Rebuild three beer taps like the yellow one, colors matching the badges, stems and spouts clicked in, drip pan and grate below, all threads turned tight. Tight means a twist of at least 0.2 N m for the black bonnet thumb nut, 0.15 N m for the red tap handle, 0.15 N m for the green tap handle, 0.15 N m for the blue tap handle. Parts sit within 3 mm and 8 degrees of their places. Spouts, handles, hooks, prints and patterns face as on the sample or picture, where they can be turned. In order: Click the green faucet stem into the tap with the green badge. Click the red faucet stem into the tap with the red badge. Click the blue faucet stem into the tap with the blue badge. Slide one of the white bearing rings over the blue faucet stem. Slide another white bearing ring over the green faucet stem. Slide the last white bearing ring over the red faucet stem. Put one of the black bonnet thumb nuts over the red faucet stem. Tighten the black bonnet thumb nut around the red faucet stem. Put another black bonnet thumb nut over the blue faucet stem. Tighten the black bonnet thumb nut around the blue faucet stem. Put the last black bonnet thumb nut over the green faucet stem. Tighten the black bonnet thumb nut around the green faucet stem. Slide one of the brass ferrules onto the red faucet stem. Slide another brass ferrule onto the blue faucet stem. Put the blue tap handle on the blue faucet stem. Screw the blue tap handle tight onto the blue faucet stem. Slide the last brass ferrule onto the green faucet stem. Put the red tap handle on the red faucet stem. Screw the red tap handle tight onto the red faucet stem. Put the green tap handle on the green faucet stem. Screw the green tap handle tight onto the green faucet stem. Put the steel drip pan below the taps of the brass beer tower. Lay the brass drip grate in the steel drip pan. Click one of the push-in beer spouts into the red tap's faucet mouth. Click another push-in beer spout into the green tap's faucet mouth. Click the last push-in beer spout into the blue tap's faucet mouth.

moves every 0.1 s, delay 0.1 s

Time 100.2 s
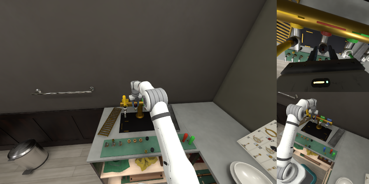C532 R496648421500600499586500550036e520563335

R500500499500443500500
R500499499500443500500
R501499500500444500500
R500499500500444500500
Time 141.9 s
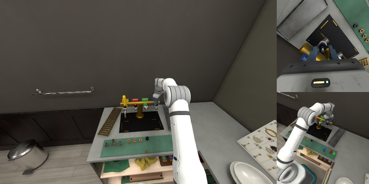C532 R547641425500600499444499417039e545558336

R490490476500470500500
R487510471500463500500
R487522470500462500500
R487528470500462500500
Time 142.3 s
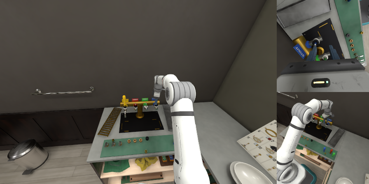C532 R543636416500600500480500402042e543550328

R487528471500461500500
R487528471500461500500
R487528470499462500500
R487528470499462500500
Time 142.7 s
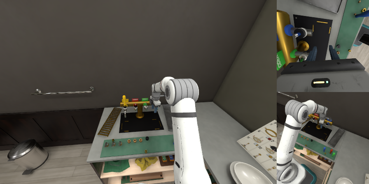C532 R537648404500600500536500407042e541545323

R487528470500462500500
R487528471500462500500
R487528471500462500500
R487528471500462500500
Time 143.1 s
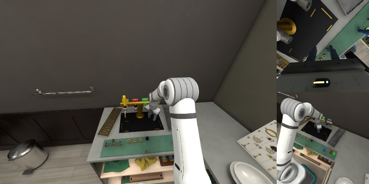C532 R532660391500600500580500440042e538542320

R487528470500461500500
R487528470499461500500
R487529471499463500500
R489531474500467500500
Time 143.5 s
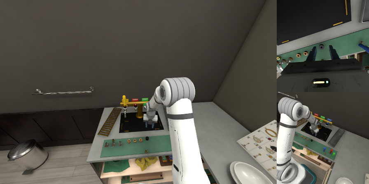C532 R526672378500600499600500494042e534543320

R491532478500472501500
R494527487500483501500
R497518495500493500500
R500509499
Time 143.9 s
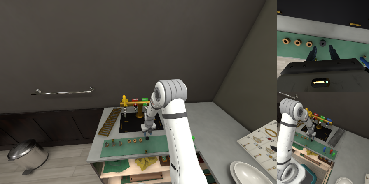C532 R522686369500600499594500534042e530547324

hold
hold
hold
R500505500
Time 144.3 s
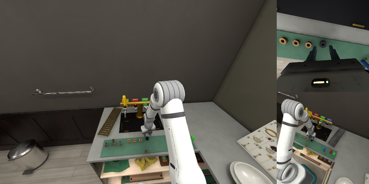C532 R522688369500600499594500534042e530548325

R500511500
R500517500
R500520501
R500519500
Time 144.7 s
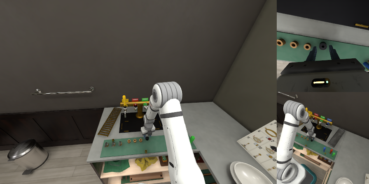C532 R522693369500600499594500534042e530551328

R500514500
hold
R500502499
R500500500500500500460
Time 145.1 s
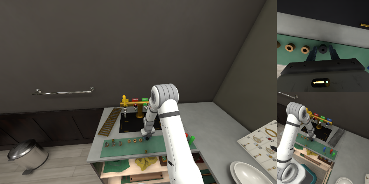C532 R522698369500600499594500534042e529555331

R500500500500500500460
R500499500500500500460
R500500500500500500460
R500500500
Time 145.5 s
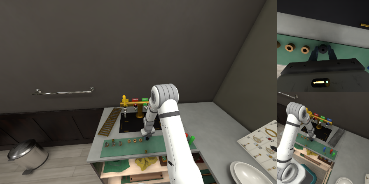C532 R522698369500600499594500534029e529555331

hold
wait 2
R500494500
R500485500
R500471501500498500500
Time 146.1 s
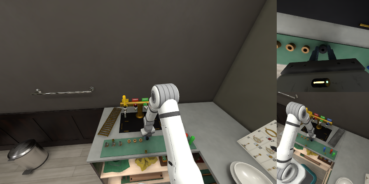C532 R522696369500600499594500534028e529554331

R500459503500496500500
R500450508500491500500
R500446514500486500500
R500445520500479500500
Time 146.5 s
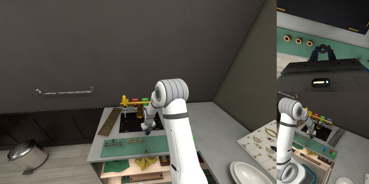C532 R522678372500600500590500543028e531545322

R500448526500472500500
R500453531500467500500
R499459534500464500500
R499465535500463500500
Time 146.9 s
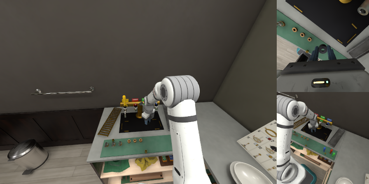C532 R522657383500600500564501577028e534538314

R500471535500463499500
R500474535500463499500
R499475534500463500500
R499475534501463501500
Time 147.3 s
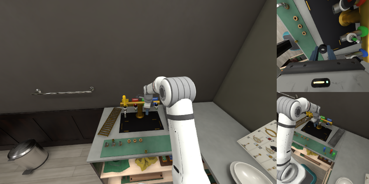C532 R522644398500600499515501599028e534541318

R500476534501463500500
R500476535500462500500
R499477534500463500500
R499483531501466500500
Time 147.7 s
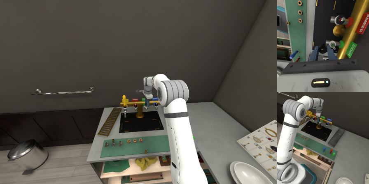C532 R522634413500600499460501592028e534547325

R499491526501471500500
R500502517500481500500
R500510508500492500500
R500508502
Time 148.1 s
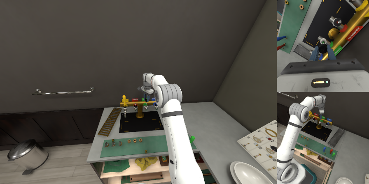C532 R522632423500600499431501572028e533555332

hold
hold
R500504500
R500509499500499500500
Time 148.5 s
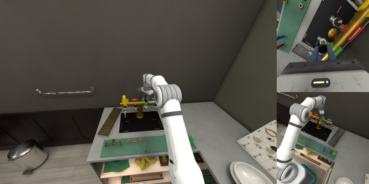C532 R521633423500600499431501572028e533556333

R500511499
R500510500
R500512500
R500515500
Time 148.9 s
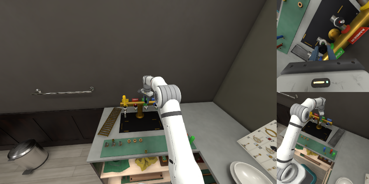C532 R521639423500600499430501571028e533557334

R500518499
R500518499
R500514500
R500509500
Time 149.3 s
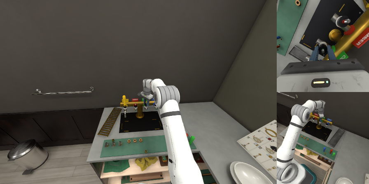C532 R521645423500600499430501571028e533559335

R500504500
hold
hold
R500502499500523500500
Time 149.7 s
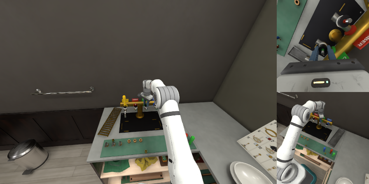C532 R521647423500600499430501571028e533560336

R500502499500546500500
R500502499500555500500
R500502499500556500500
R500502499500556500500
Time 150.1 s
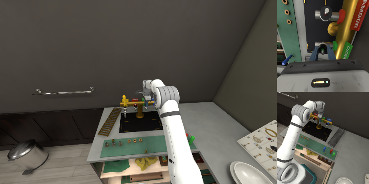C532 R521647423500600499485501599028e533560336

R500502499500556500500
R500502499500557500500
R500502499500557500500
R500502499500556500500
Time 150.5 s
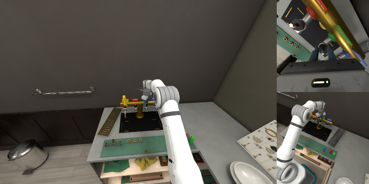C532 R521647423500600499562501578028e533560336

R500502499500556500500
R500502498500556500500
R500502498500556500500
R500502498500557500500
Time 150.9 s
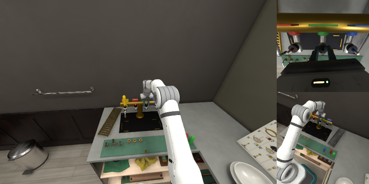C532 R521647423500600500600500508028e533560336

R500502498499557500500
R500502498499556500500
R500502498500556500500
R500502498500556500500
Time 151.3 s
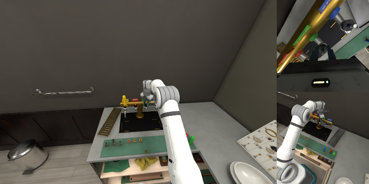C532 R521647423500600500574500433028e533560336

R500502499499556500500
R499502499499557500500
R499502499500557500500
R499502499500556501500
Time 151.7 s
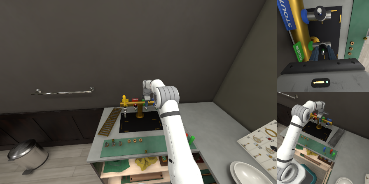C532 R521647423500600500490500400028e532560336

R499502499500552501500
R499502499500533500500
R499502499500513500500
hold
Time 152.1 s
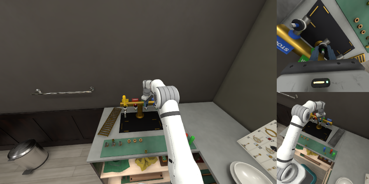C532 R521647423500600500445500417028e532560336

hold
R500500500
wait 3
R500500500500500500510
R500500500500500500508
hold
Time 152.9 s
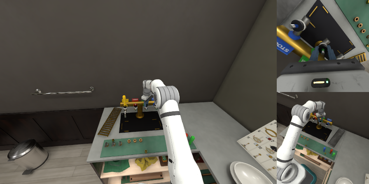C532 R522647423500600499444500417036e533560336

hold
R500499500500499500500
R500500499500482500500
R500501499500460500500
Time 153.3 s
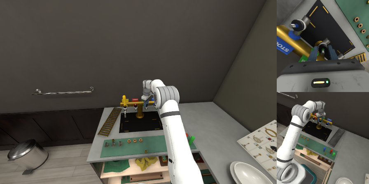C532 R521647423500600499447500415036e533560336

R499501499500447500500
R500500500500444500500
R500500500500444500500
R500500500500445500500
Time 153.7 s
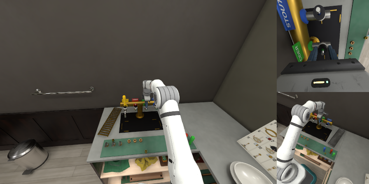C532 R521647423500600500520500402036e533560336

R500500499500445500500
R500499499500444500500
R500499500500444500500
R500500500500445500500
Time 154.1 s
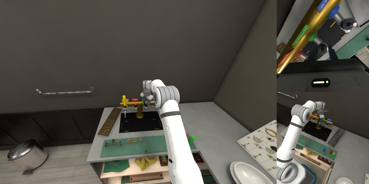C532 R521647423500600500585500448036e533559336

R500500500500445500500
R500499500500444500500
R500499500500444500500
R500500500500444500500
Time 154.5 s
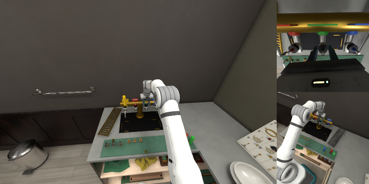C532 R521647423500600500593501536036e533559336

R500500500500444500500
R500499499500445499500
R500499499500445499500
R500499500500444500500
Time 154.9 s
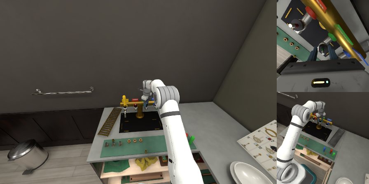C532 R521647423500600499547501588036e533560336

R500500500500444500500
R500500500500445500500
R500499500500445500500
R500499500500446500463
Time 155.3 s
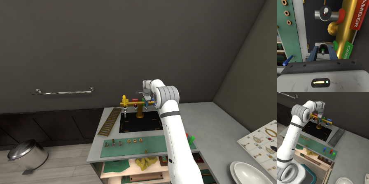C532 R521647423500600499467501594036e533560336

R500500500500462500500
R500500499500484500500
hold
R500500499500502500500
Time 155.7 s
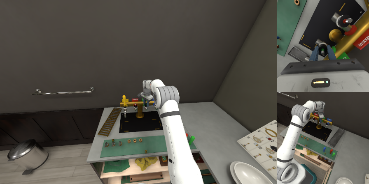C532 R521647423500600499430501571028e533560336

R500500499500519500500
R500500499500540500500
R500500499500553500500
R500500499500556500500
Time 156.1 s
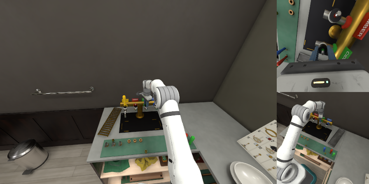C532 R521647423500600499461501592028e533560336

R500500499500556500500
R500500499500556500500
R500500499500556500500
R500500499500556500500
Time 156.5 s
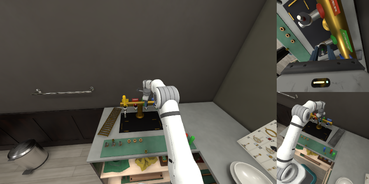C532 R521647423500600499541501591028e533560336

R500500499500557500500
R500500499500557500500
R500500499500556500500
R500500499500556500500
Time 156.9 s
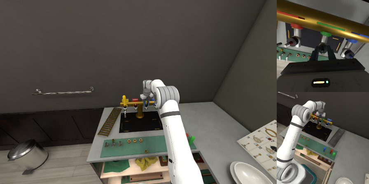C532 R521647423500600499595500532028e533560336

R500500499500556500500
R500500499500556500500
R500500499500556500500
R500500499500557500500
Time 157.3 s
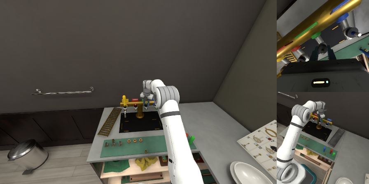C532 R521647423500600500588500453028e533560336

R500500499500556500500
R500500499500556500500
R500500499500556500500
R500500499500556500500
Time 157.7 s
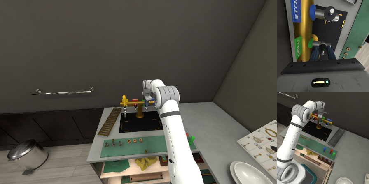C532 R521647423500600500514500401028e533560336

R500500499500555500500
R499500499500554500500
R499500499500537500500
R500500499500516500500
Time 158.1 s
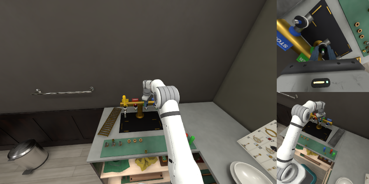C532 R521647423500600500446500416028e532560336

hold
hold
R500500499500499500510
R500500499500499500508
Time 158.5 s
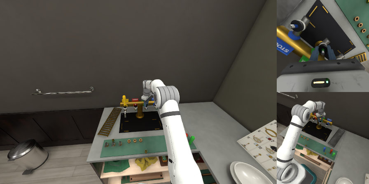C532 R521647423500600500443500418028e533559336

hold
hold
R500499500500498500500
R500499500500482500500
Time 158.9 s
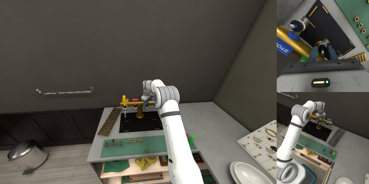C532 R521647423500600500444500417036e533559336

R500500500500460500500
R500500500500447500500
R500500500500445500500
R500499500500445500500
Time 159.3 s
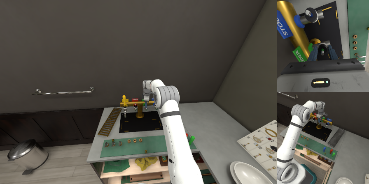C532 R521647423500600500499500400036e533559336

R500499500500444500500
R500500500500444500500
R500500500500444500500
R500500499500444500500
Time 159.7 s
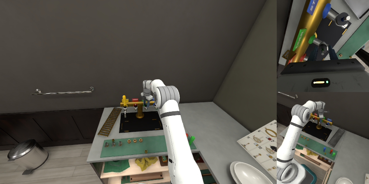C532 R521647423500600500579500439036e533559336

R500499499500445500500
R500499500500445500500
R500500500500444500500
R500500500500444500500
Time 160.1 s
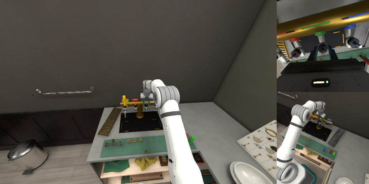C532 R521647423500600499599501516036e533559336

R500500500500444499500
R500500500500445499500
R500500500500445500500
R500499500500444500500
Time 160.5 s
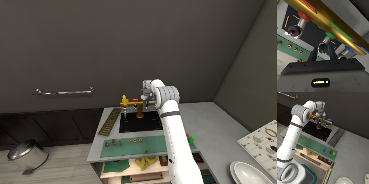C532 R521647423500600499556501583036e533560336

R500499499500444500500
R500499499500444500500
R500500500500445500500
R500500500500445500500
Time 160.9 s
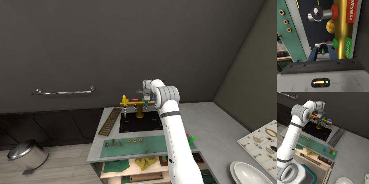C532 R521647423500600499487501599036e533560336

R500500500500446500464
R500499500500462500500
R500500500500484500500
R500500499
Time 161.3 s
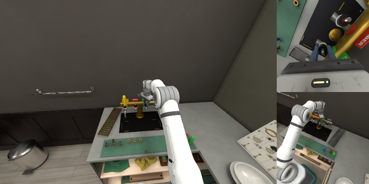C532 R521647423500600499430501572029e533560336

R500500499500502500500
R500500499500519500500
R500500499500540500500
R500500499500553500500
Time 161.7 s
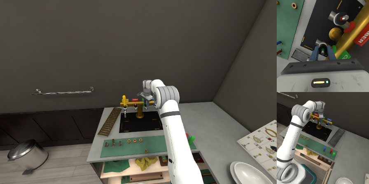C532 R521647423500600499444501583028e533560336

R500500499500556500500
R500500499500556500500
R500500499500556500500
R500500499500556500500
